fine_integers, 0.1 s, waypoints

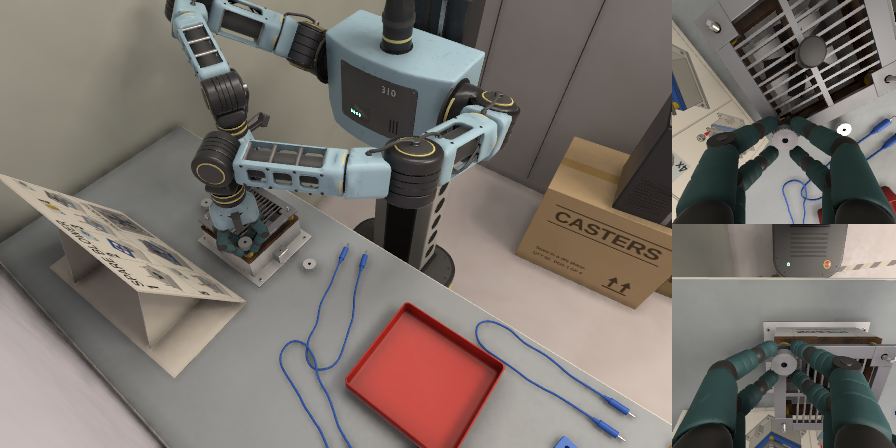R 394 -150 110, 0 0 -100, -1 100 0, 12, tips 19 -14 131, 19 14 131, -19 15 131, -19 -14 131. L 517 -28 110, 0 0 -100, -86 51 0, 12, tips 19 14 131, 19 -14 131, -19 -14 131, -19 14 131. Base. Camera 789 454 806, -47 -41 -78, -63 78 -3
39396,-14996,11013,-195,31377,38,1239,1855,-1435,13103,1857,1423,13115,-1857,1451,13111,-1857,-1435,13109,51744,-2781,10970,-15484,27288,-42,1188,1857,1397,13105,1857,-1412,13121,-1857,-1363,13119,-1857,1406,13124,0,0,0

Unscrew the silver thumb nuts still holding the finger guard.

39399,-14951,11010,2490,31289,51,1227,1849,-1447,13135,1857,1460,13137,-1857,1453,13137,-1857,-1405,13099,51748,-2764,10988,-13097,28523,-26,1190,1847,1451,13103,1857,-1564,13136,-1857,-1440,13106,-1857,1426,13115,38,-48,9
